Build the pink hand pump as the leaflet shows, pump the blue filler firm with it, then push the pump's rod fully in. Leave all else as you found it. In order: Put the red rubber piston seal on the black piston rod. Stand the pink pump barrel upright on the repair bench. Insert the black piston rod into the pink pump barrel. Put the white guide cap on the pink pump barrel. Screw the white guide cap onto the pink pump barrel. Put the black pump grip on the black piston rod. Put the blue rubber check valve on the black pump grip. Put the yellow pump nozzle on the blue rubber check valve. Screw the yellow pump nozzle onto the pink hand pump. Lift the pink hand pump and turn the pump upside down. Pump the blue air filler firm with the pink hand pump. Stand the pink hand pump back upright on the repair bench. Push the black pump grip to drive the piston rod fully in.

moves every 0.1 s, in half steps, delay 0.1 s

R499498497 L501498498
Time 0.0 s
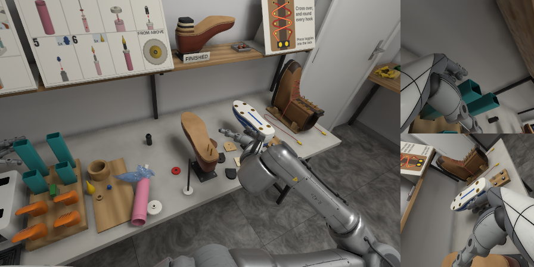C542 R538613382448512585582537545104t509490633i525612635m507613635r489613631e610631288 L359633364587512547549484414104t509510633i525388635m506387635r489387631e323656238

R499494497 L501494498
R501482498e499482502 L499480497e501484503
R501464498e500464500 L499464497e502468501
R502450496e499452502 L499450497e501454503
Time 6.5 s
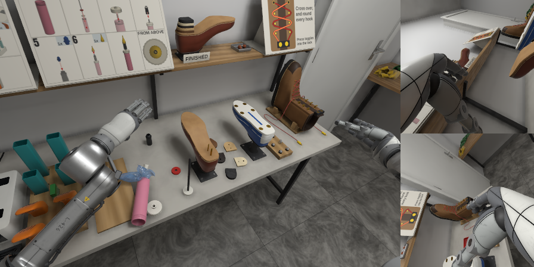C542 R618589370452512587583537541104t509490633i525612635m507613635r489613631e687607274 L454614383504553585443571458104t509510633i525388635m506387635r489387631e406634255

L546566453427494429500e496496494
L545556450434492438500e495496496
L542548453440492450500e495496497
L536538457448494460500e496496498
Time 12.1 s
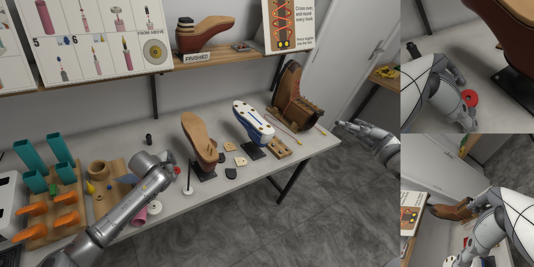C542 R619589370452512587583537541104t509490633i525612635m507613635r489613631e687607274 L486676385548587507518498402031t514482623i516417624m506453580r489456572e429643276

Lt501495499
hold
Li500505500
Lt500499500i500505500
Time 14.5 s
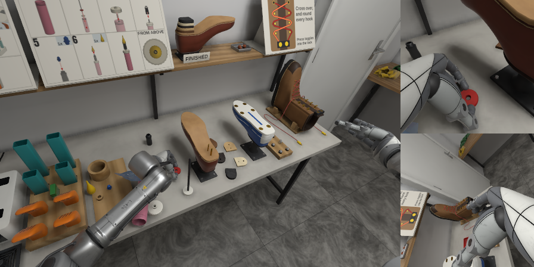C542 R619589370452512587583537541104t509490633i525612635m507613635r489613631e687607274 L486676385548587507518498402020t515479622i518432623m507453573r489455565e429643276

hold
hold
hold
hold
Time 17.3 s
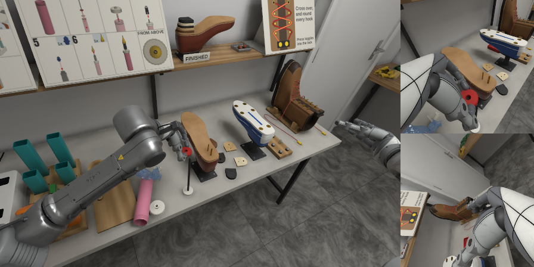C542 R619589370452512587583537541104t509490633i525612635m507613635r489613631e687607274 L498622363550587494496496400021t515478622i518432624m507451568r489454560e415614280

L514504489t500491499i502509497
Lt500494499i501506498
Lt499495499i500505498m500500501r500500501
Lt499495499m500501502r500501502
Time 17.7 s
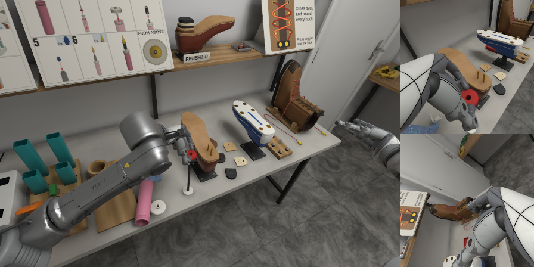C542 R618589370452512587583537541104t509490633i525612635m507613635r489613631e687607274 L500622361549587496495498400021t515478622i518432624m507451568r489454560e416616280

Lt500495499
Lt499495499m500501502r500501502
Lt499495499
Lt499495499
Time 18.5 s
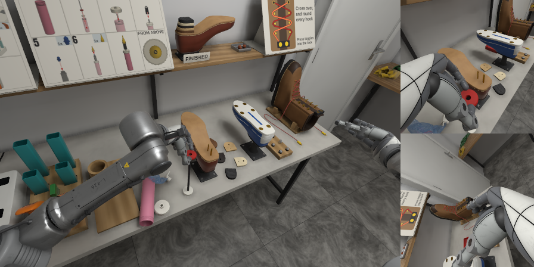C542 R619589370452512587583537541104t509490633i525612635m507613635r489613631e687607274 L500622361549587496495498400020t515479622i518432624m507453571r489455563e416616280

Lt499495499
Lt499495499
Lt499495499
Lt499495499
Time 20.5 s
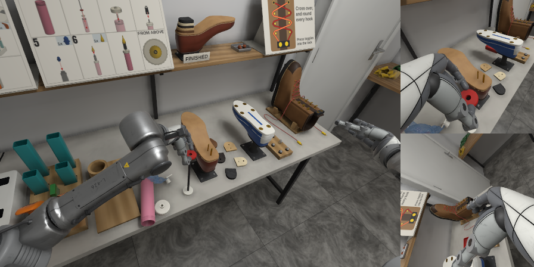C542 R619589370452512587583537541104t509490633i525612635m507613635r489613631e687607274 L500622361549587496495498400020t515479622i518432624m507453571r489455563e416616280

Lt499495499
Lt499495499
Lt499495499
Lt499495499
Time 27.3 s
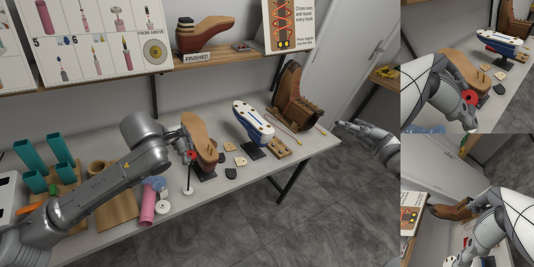C542 R619589370452512587583537541104t509490633i525612635m507613635r489613631e687607274 L500623361549587496495498400020t515479622i518432624m507453571r489455563e416616280

L497510496502500501500t498495499
L497518496t498495499
L499530497502500501500t498495499
L499546497t498495499
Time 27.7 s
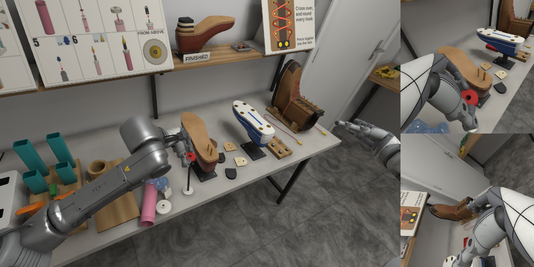C542 R619589370452512587583537541104t509490633i525612635m507613635r489613631e687607274 L500626361548588496495498400020t515479622i518432624m507453571r489455563e416618279

L499562497t498495499
L499578497t498495499
L499586497t498495499
L499590497t498495499
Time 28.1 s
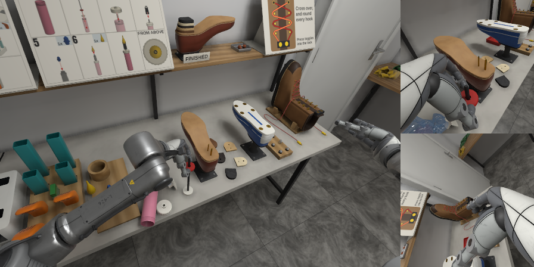C542 R619589370452512587583537541104t509490633i525612635m507613635r489613631e687607274 L500640361548588496495499400020t515479622i518432624m507453571r489455563e417626276

L499592497t498495499
L499592497t498495499
L499588497t498494499i501506498m500500499
L499576497t498495499i501505498r500500499
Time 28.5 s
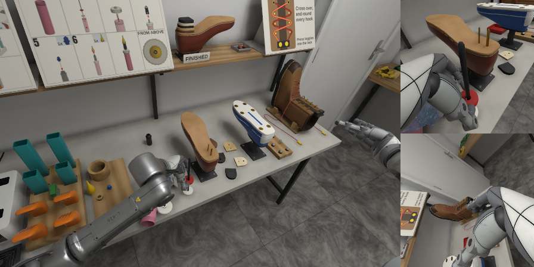C542 R619589370452512587583537541104t509490633i525612635m507613635r489613631e687607274 L500659361548588496495498400020t515479622i518432624m507453571r489455563e419637271

L499560497t498494499i501506498
L499540497t499495499i501505498
L499524497t498495499
L499516497t498495499r500500501
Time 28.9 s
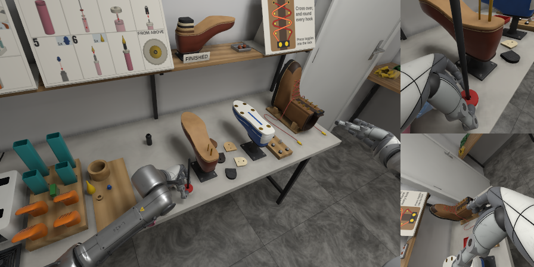C542 R619589370452512587583537541104t509490633i525612635m507613635r489613631e687607274 L500671361548588496495499400020t515479622i518432624m507453570r489455562e422645267

L499512497t498495499m500500501
L498508499t498495499
Lt498495499
L499504497t498493499i500506498
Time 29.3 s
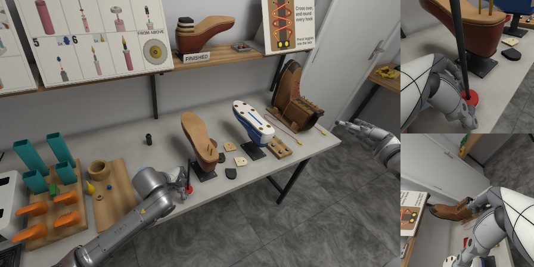C542 R619589370452512587583537541104t509490633i525612635m507613635r489613631e687607274 L499673361548588497495499400020t515479622i519432624m507453571r489455563e422646266

Lt498494499i500505498m500500499
Lt498494499
Lt498494499m500500501
Lt498494499r500500501
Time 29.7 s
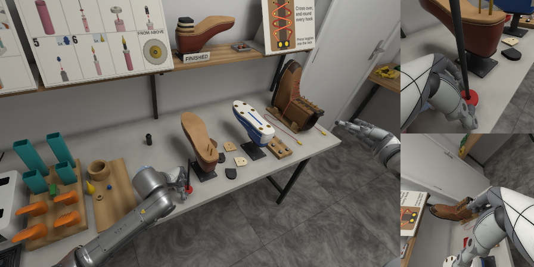C542 R619589370452512587583537541104t509490633i525612635m507613635r489613631e687607274 L500673361548588497495499400020t515479622i518432624m507453571r489455563e422646266

Lt498494499
Lt498494499m500500501
Lt498494499
Lt498494499r500500501
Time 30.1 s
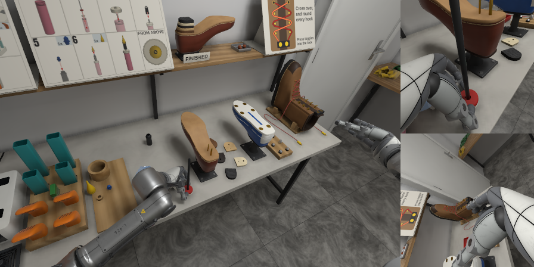C542 R619589370452512587583537541104t509490633i525612635m507613635r489613631e687607274 L500673361548588497495499400020t515479622i518432624m507453572r489455564e422646266

Lt498494499
Lt498494499
Lt498494499
Lt498494499
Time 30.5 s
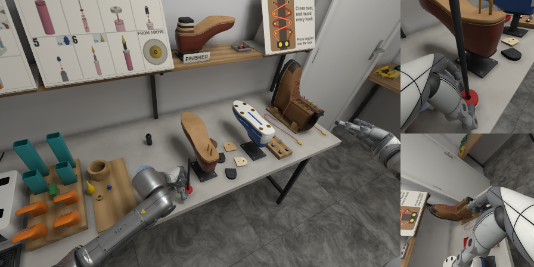C542 R619589370452512587583537541104t509490633i525612635m507613635r489613631e687607274 L500673361548588497495499400020t515479622i518432624m507453573r489455565e422646266

Lt498494499
Lt498494499
Lt498494499
Lt498494499
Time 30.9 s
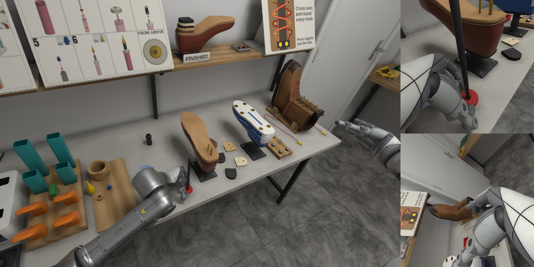C542 R619589370452512587583537541104t509490633i525612635m507613635r489613631e687607274 L500673361548588497495499400020t515479622i518432624m507453573r489455565e422646266

Lt498494499
Lt498494499
Lt498494499
Lt498494499
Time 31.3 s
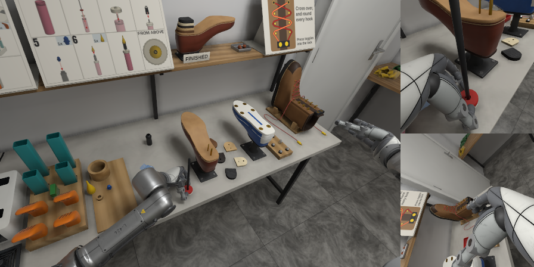C542 R619589370452512587583537541104t509490633i525612635m507613635r489613631e687607274 L500673361548588497495499400020t515479622i518432623m507453573r489455565e422646266

Lt498494499
Lt498494499
Lt498494499
Lt498494499
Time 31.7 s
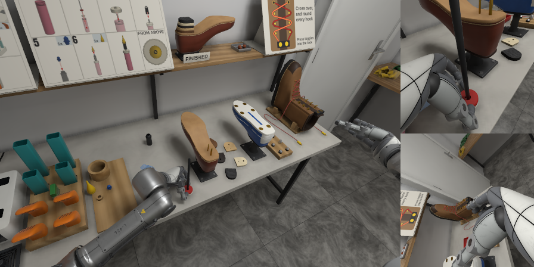C542 R619589370452512587583537541104t509490633i525612635m507613635r489613631e687607274 L500673361548588497495499400020t515479622i518432623m507453573r489455565e422646266

Lt498494499
Lt498494499
Lt498494499
Lt498494499
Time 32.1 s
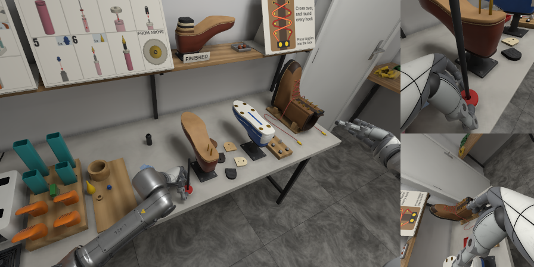C542 R619589370452512587583537541104t509490633i525612635m507613635r489613631e687607274 L500673361548588497495499400020t515479621i518432623m507453573r489455565e422646266

Lt498494499
Lt498494499
Lt498494499
Lt498494499
Lt498494499
Lt498494499
L499500497t498494499
Lt498494499
Lt498493499i501506498
Lt499496500i501504499
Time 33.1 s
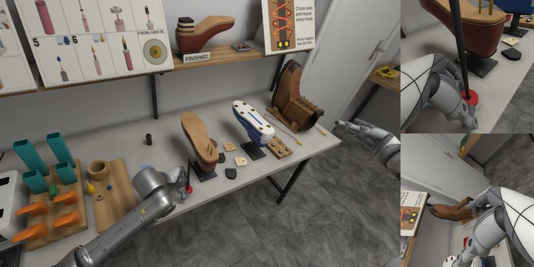C542 R619589370452512587583537541104t509490633i525612635m507613635r489613631e687607274 L499673361548588497495499400020t515479622i518432624m507453573r489455565e422646266

Lt499499500i500501500
Lt500501500i500499500
hold
Lt500501500i500499500
Lt500501500i500499500
Lt500502500i500498500
Li499498500
L501498498t500502500i499498500
L501494498t500501500
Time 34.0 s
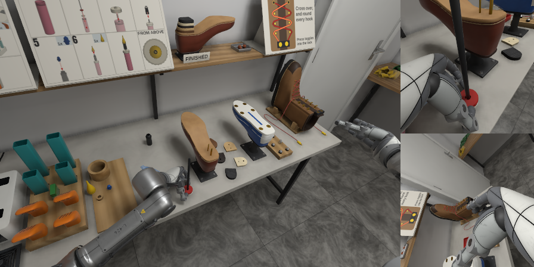C542 R619589370452512587583537541104t509490633i525612635m507613635r489613631e687607274 L499673361548588497495499400025t514482621i518429624m507453573r489455565e422646266

L499488497t500499500i500499500m500500502r500500501
L495480497i499496500m500500504r500501504
L490468498t500497501i499495500m500500505r500501505
L485454500t500497501m500500505r500501504e480466510
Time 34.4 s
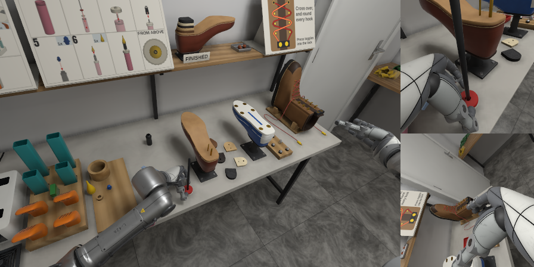C542 R619589370452512587583537541104t509490633i525612635m507613635r489613631e687607274 L499672361548588497495499400026t514482621i517427624m507453574r489455566e422645267

L476444500t501497501i500498500e473458510
L462440496500502500500t501497500m500500502r500501501e468456503
L446440488499504502500t500501500i500496500
L428444480501506503500t499505502i499493501m500500501r500500501
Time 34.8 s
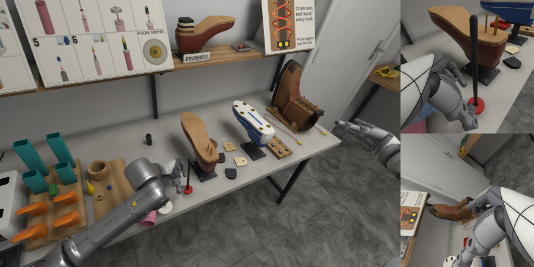C542 R619589370452512587583537541104t509490633i525612635m507613635r489613631e687607274 L494661361548588497495499400024t515478622i517423624m507453579r489456570e417638267

L415448474501508503500t498511506i499490505
L402454468501508503500t497511508i499490508
L395456464501510503500t497512508i500493508
L392458461501510503500t499505505i501496505
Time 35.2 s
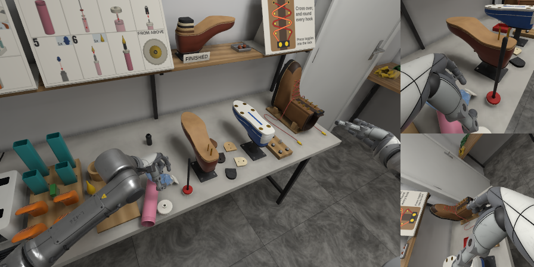C542 R618589370451512587583537542104t509490633i525612635m507613635r489613631e687607274 L478651357546589495490500400039t513488628i516412629m507453580r489456571e406628260

L392458461498510504500i500497503
L392460463498510504500t500501500i500498501
L395460464501510503500t500500499
L405464467501510503500t500499500
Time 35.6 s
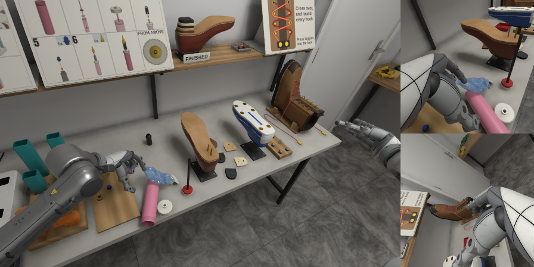C542 R618589370452512587583537542104t509490633i525612635m507613635r489613631e687607274 L455642349543590492484500401047t512493633i516406634m507453580r489456571e396617247

L422470473499508502500
L449480483499504502500
L470488488499502502500
L487494494
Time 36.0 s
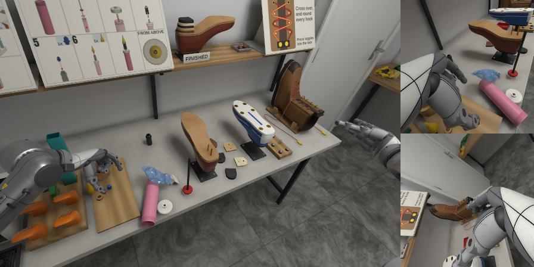C542 R618589370452512587583537541104t509490633i525612635m507613635r489613631e687607274 L439637344542590491479500402046t512492633i516406634m507453580r489456571e392611240

L495496496
hold
hold
hold
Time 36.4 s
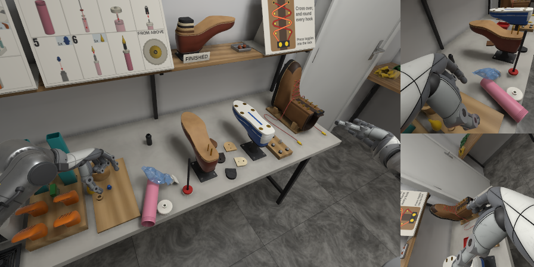C542 R618589370452512587583537541104t509490633i525612635m507613635r489613631e687607274 L437636343541591490478500402046t512492633i516406634m507453580r489456571e392610239

hold
hold
hold
hold
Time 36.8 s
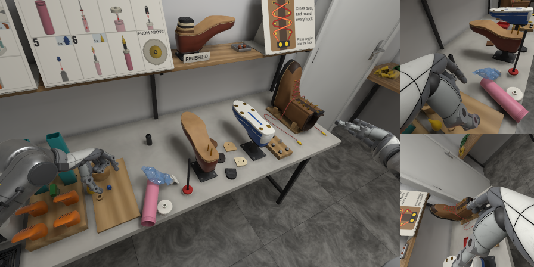C542 R618589370452512587583537541104t509490633i525612635m507613635r489613631e687607274 L437636343541591490478500402046t512492633i516406634m507453580r489456571e392610239

hold
hold
hold
hold
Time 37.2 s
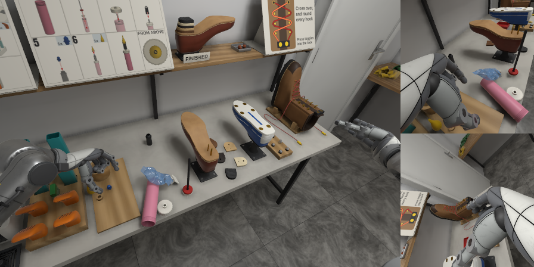C542 R618589370452512587583537541104t509490633i525612635m507613635r489613631e687607274 L437636343541591490478500402046t512492633i516406634m507453580r489456571e392610239

Lt499504501i500495501
Lt498510501i500490501
Lt498514500i500484500
Lt498513499i500490500
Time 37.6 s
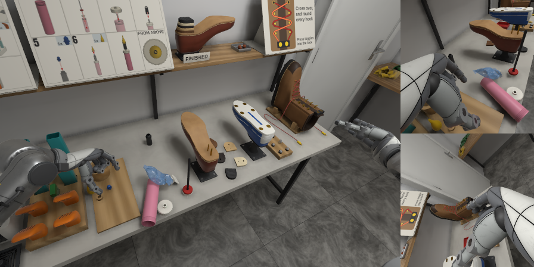C542 R618589370452512587583537541104t509490633i525612635m507613635r489613631e687607274 L437636343541591490478500402053t511496634i516401635m507453580r489456571e392610239

Lt499509499i501493499
Li500498499
hold
hold
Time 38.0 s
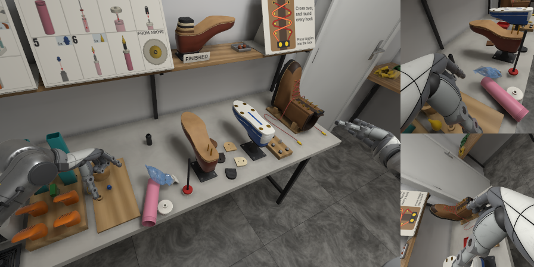C542 R618589370452512587583537541104t509490633i525612635m507613635r489613631e687607274 L437636343541591490478500402073t509510633i516389635m507453580r489456571e392610239

Li500499500
hold
hold
hold
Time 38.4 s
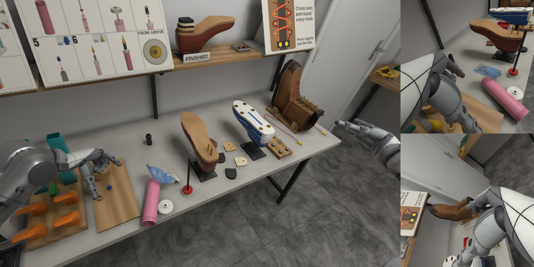C542 R618589370452512587583537541104t509490633i525612635m507613635r489613631e687607274 L437636343541591490478500402074t509510633i516387634m507453580r489456571e392610239

hold
hold
hold
hold
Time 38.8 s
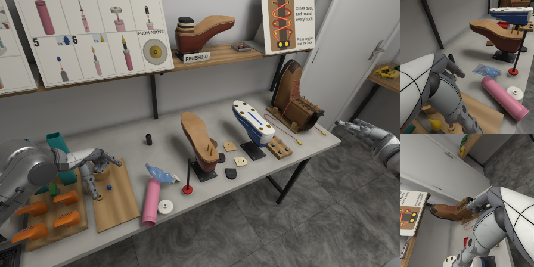C542 R618589370452512587583537541104t509490633i525612635m507613635r489613631e687607274 L437636343541591490478500402074t509510633i516388634m507453580r489456571e392610239

hold
hold
hold
hold
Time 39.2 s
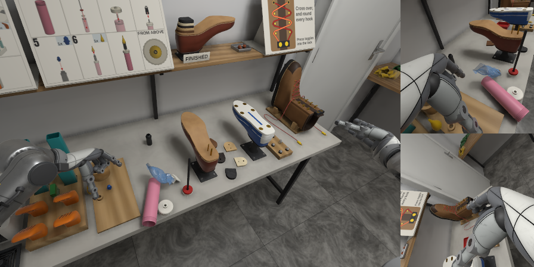C542 R618589370452512587583537541104t509490633i525612635m507613635r489613631e687607274 L437636343541591490478500402074t509510633i516388634m507453580r489456571e392610239

hold
hold
hold
hold
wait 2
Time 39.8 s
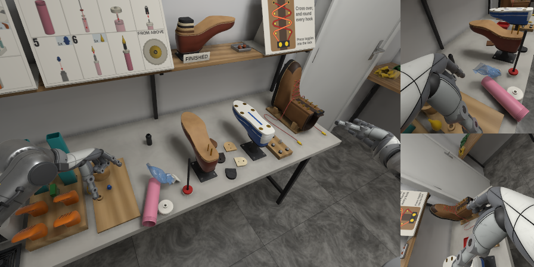C542 R618589370452512587583537541104t509490633i525612635m507613635r489613631e687607274 L437636343541591490478500402074t509510633i516388634m507453580r489456571e392610239

hold
hold
hold
hold
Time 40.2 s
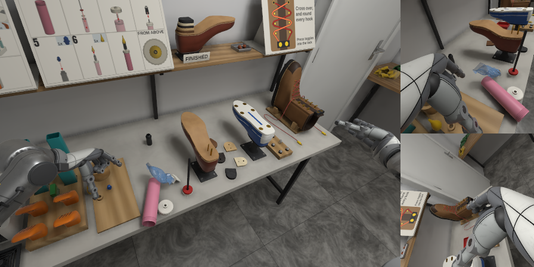C542 R618589370452512587583537541104t509490633i525612635m507613635r489613631e687607274 L437636343541591490478500402074t509510633i516388634m507453580r489456571e392610239

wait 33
L500498500t500498501i500503501
L505500504500502500500t501494500i500508501
L509502513500504500500t501491501i500511501
L520506529502508501500t502490500i500511500
